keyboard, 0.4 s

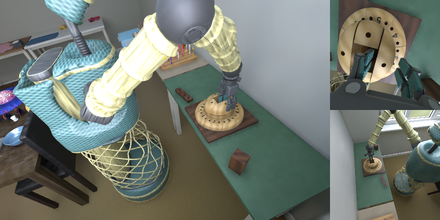R 243 655 649, 1 100 0, 33 0 -94, 66. Base. Camera 803, -11 71 70, 99 15 0

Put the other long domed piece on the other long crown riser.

> a2 r17 w2 q1 x40
